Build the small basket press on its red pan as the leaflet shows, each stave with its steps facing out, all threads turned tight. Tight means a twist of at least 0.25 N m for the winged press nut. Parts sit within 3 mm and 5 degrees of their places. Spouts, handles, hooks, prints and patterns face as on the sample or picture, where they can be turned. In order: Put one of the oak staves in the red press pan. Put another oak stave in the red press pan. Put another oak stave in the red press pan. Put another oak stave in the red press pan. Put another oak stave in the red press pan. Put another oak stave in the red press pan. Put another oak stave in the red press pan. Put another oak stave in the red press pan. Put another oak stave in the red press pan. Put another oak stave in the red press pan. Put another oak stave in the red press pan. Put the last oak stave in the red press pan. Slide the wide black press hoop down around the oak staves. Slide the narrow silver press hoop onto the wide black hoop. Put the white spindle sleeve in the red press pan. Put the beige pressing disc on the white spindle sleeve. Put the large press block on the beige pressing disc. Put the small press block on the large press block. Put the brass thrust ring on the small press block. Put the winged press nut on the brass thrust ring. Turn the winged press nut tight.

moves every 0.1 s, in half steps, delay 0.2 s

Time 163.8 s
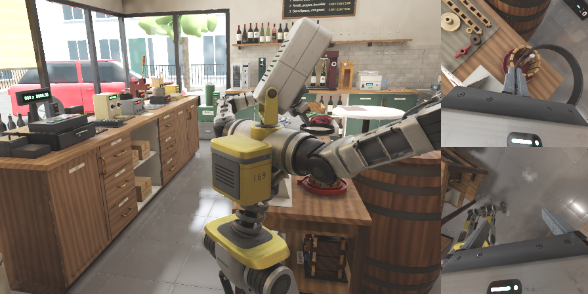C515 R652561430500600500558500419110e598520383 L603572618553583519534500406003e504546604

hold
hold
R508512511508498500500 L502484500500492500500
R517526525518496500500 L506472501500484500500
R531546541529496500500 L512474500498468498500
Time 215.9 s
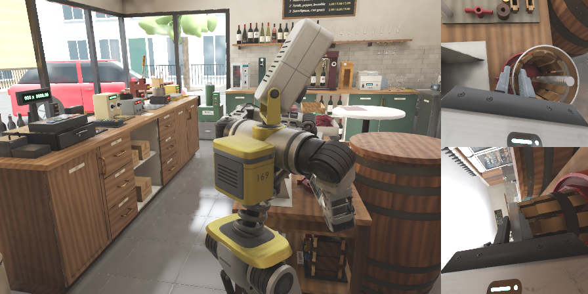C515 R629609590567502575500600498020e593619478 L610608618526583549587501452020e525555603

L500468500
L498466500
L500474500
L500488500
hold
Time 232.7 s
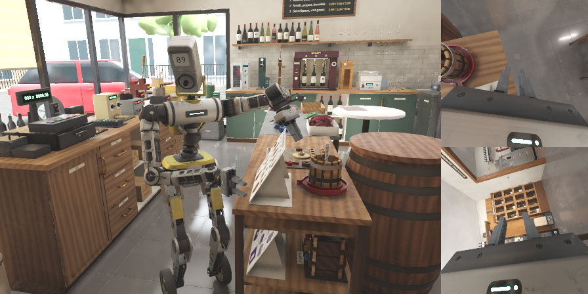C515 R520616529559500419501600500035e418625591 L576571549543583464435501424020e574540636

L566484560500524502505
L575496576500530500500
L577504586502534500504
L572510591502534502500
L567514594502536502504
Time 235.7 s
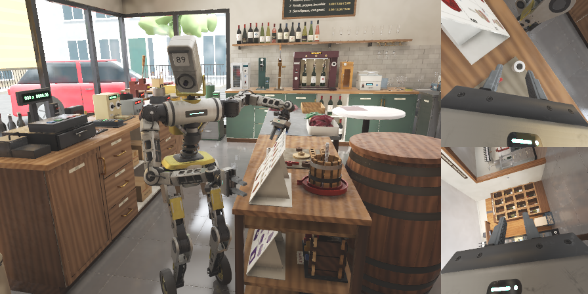C515 R520616529559500419501600500035e418625591 L574613695458588478453500588050e534554741

hold
L500500500
hold
hold
L500522500
L500542500
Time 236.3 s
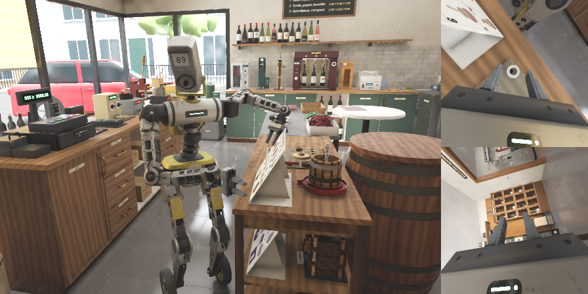C515 R520616529559500419501600500035e418625591 L570618696457588478455500589050e532552742

L502544500
L502536500
L500522500
hold
L500500500
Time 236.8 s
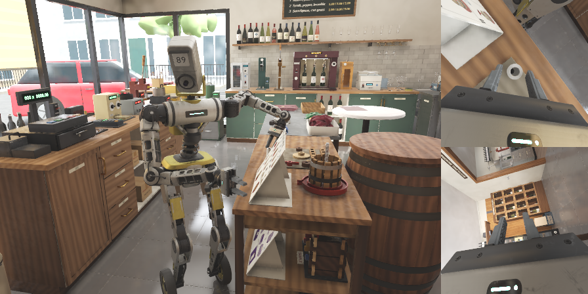C515 R520616529559500419501600500035e418625591 L570627696457588478455500589050e535554741

L500500500502500500460
L500500500502500500460
L500500500500500500468
hold
hold
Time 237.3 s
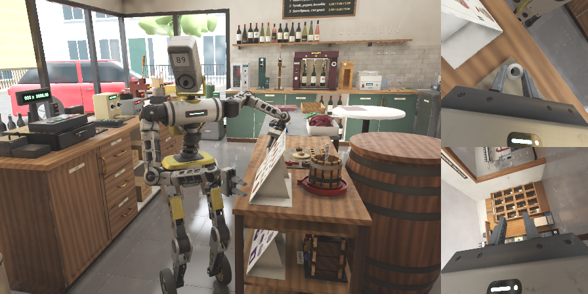C515 R520616529559500419501600500035e418625591 L570628696457588479455499589031e535554741

hold
L500480500
L504458497
L516448490500498500500e502494500
L532444479500494500500
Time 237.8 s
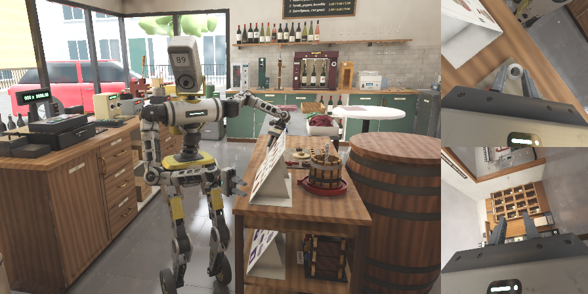C515 R520616529559500419501600500035e418625591 L570625696457588479455500589031e534554741

L553438460500492500500
L567432447500488500500
L574430436500486500500
L575430429500486500500
L572430426500486500500e576502454
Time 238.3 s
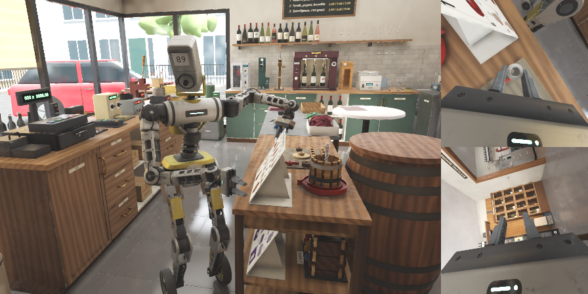C515 R520616529559500419501600500035e418625592 L583608686459588476448500586031e542551738

L570432422498484500500
L567434419498484500500
L566434415500484500500
L563436411500484498500
L559440410500484498500
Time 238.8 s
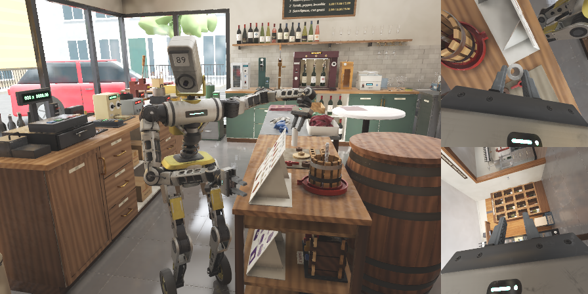C515 R520616529559500419501600500035e418625591 L602589664462588470437499577031e562551724

L551444412500484500500
L544450417500486500500
L532466438500490498500
L520480461500494498500e518502451
Re500498502 L516482470500494498500e512488467
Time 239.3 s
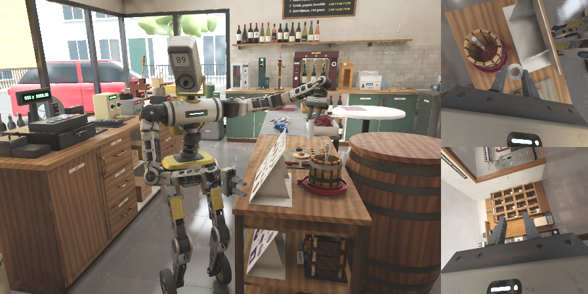C515 R520616529559500419501600500035e418625591 L616573641467588465427499568031e580555700

L521476455500492500500e511480453
L527466433500490500500e516470431
L529466414500488498500e515466417
L529472406500486498500e510466408
L526486417500488498500
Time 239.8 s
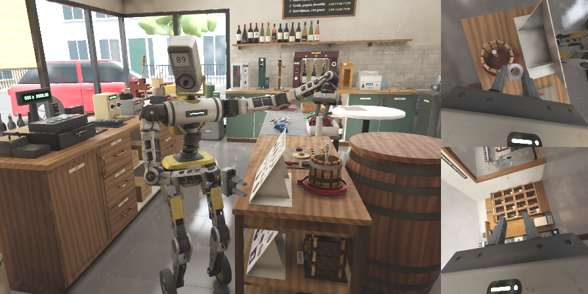C515 R520616529559500419501600500035e418625592 L621567627469588463422499562031e584552685

L517504435500490498500
L509522463
L503532483498498500500
L501524496
hold
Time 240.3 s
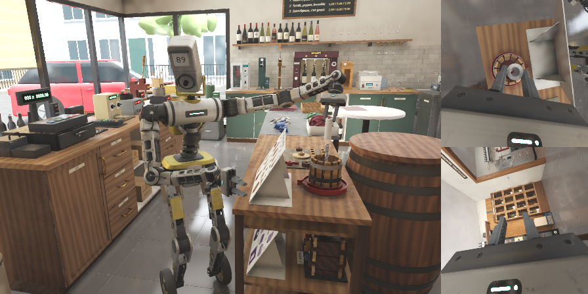C515 R520616529559500419501600500035e418625592 L626567609474588461417500555031e585547667

hold
hold
hold
L500508498
L499516496
L499520496
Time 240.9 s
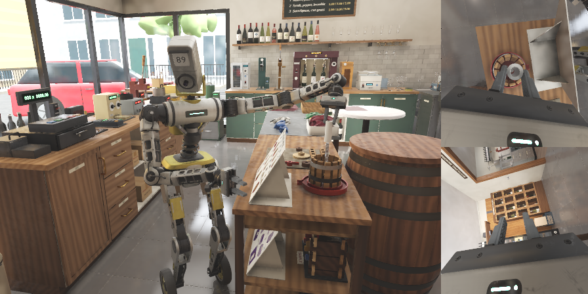C515 R520616529559500419501600500035e418625592 L626570609473588460417500555031e585549669

L498520498
L498514500
L500504502
hold
hold
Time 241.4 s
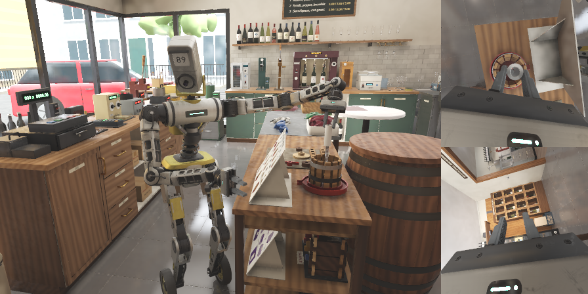C515 R520616529559500419501600500035e418625592 L625574609473588460417500555031e585551670

hold
hold
hold
L500498498
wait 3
L500520500
L500544500
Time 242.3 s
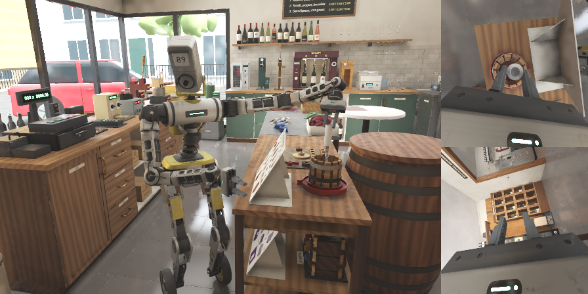C515 R520616529559500419501600500035e418625592 L626574609473588460417500555031e585551670

L500566500
L500580500
L500586500
L500584500
L500578500
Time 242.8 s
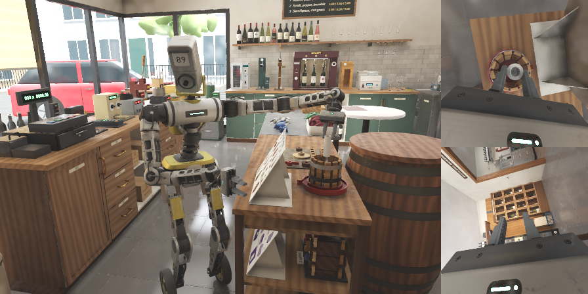C515 R520616529559500419501600500035e418625592 L625590608473588460417500555031e586556675

L500570500
L500562500
L500554500
L500544500
L500538500
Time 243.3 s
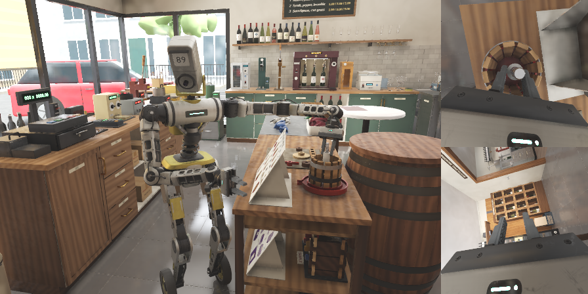C515 R520616529559500419501600500035e418625592 L626610608473588460417500555031e585562677

L500532500
L500528500
L500524500
L500520500
L500510500
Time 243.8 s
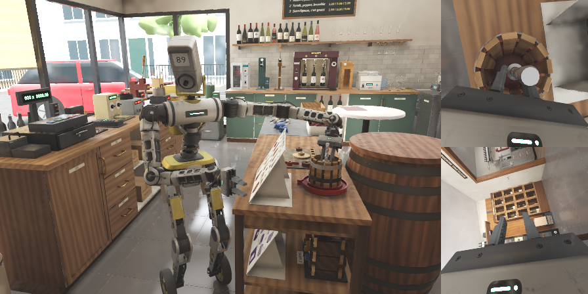C515 R520616529559500419501600500035e418625592 L626619608473588460417500555031e585565677

hold
hold
L500500500500500500513
hold
hold
hold
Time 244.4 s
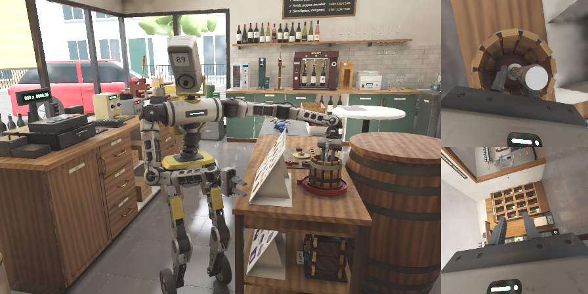C515 R520616529559500419501600500035e418625592 L626621608473588460417500555039e585566677

L500490500
L500470500
L501452506500498500500
L505440513500496500500
L513440534500490500500
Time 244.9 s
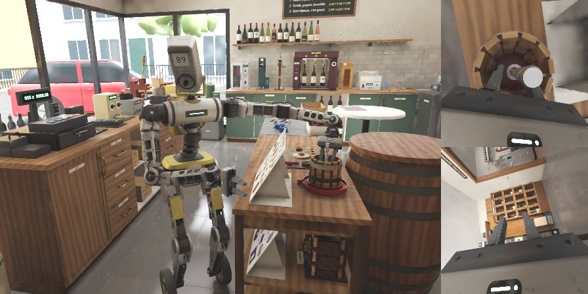C515 R520616529559500419501600500035e418625592 L626618608473588460417500555044e585565677

L521444561500480500500
L525454589500472500504
L524466603500468500500
L523480610500464500507
L520490614500464502500
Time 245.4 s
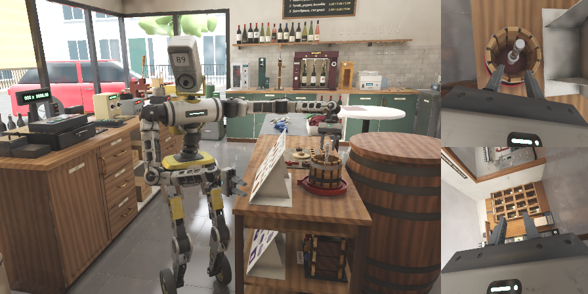C515 R520616529559500419501600500035e418625592 L630603621480588457409500542044e583560689

L516498617500464502509e461486578
L512504616500464500500e456490574
L508510615500462500500
L504518616500462500500
L499526615500464500504
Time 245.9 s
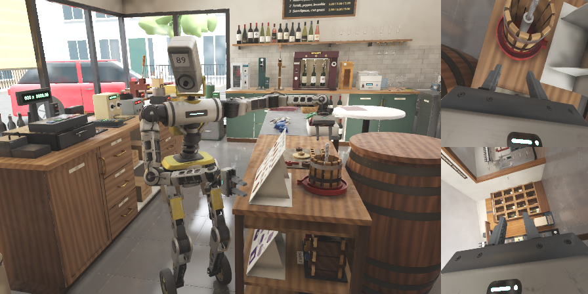C515 R520616529559500419501600500035e418625592 L636601653495588452400500509053e574555711

L497528613500464500500
L493534612502464500500e447502548
L489538613502466500500
L484544610500466500500
L482548608500466500500
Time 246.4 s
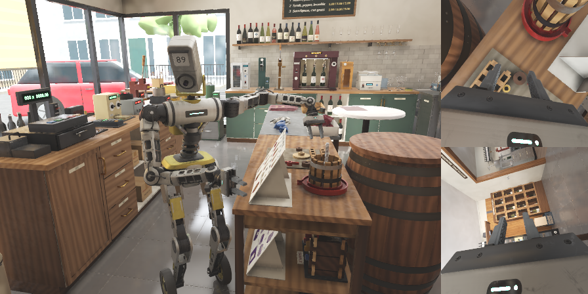C515 R520616529559500419501600500035e418625592 L636608684513588454404500474057e559553727

L479552604500468500500
L476558603500468500500
L474560593500470500500
L474560579502474500500e471530516
L481554555502482500500
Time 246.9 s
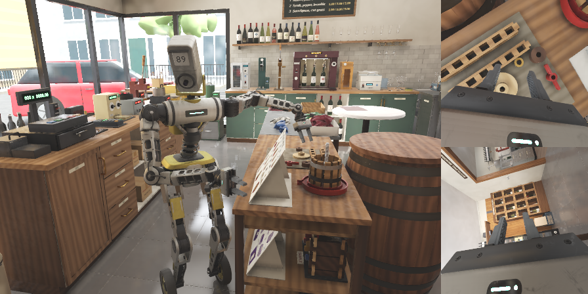C515 R520616529559500419501600500035e418625592 L631622714526587459417500445057e547555736

L490544529
L496530511500498500500
hold
hold
hold
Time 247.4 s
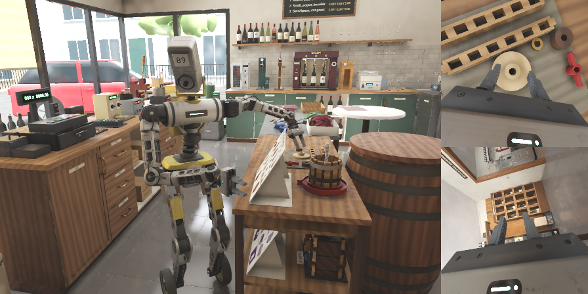C515 R520616529559500419501600500035e418626591 L627635727532587464425500434057e542562738

hold
hold
L500522498500498502500
L500542498
L502544500
L502536502
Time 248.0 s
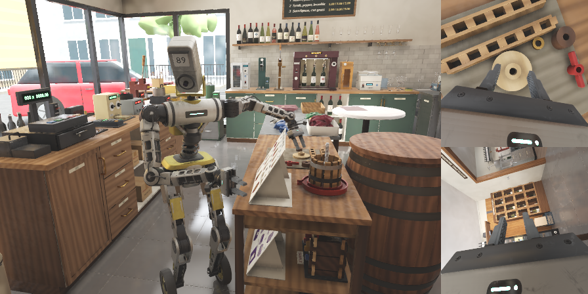C515 R520616529559500419501600500035e418626591 L627637727532588464425500433057e543563738

L500520500
hold
L500500500
L500500502500500500460
L500500500500500500460
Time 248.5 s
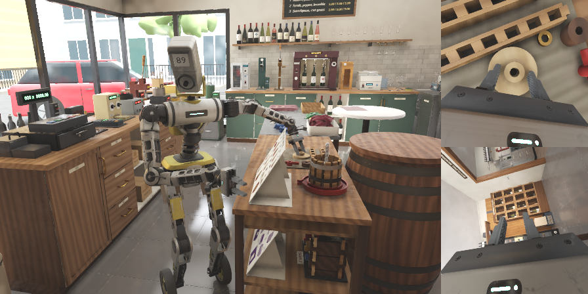C515 R520616529559500419501600500035e418626591 L627644726532588464426500433057e544568737

L500500500500500500460
L500500500500500500490
L500500500500500500490
L500500500500500500490
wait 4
L500482500
L500462498
L500450488500502500500
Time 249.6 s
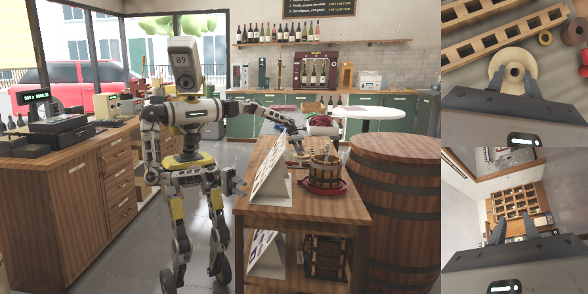C515 R520616529559500419501600500035e418626591 L627644727532588464426500433039e544568737

L500442471500504500500
L501430447500506500500
L501418426500510500500e492450502
L500414412500516500500
L501416406498520500500
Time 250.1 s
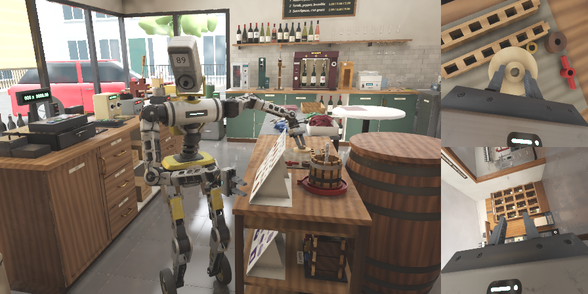C515 R520616529559500419501600500035e418626592 L627630720531588464424500435039e542557738

L500420402498522500500
L499424398500522500500
L499426396500524500500
L501430396498526500500e533490481
L500434394498526500500
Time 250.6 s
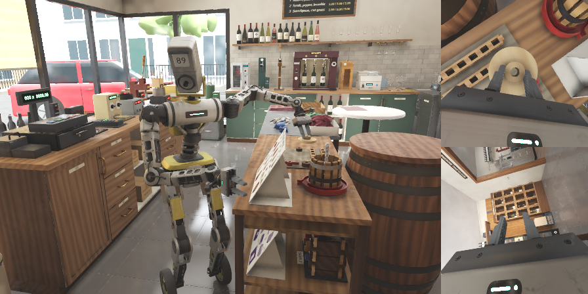C515 R520616529559500419501600500035e418626591 L627608694524588459413500450039e545545735

L500436392498526500500
L499442388500524500500
L501444385500520500500
L502450383498514500500
L502454383498508498500e562522444
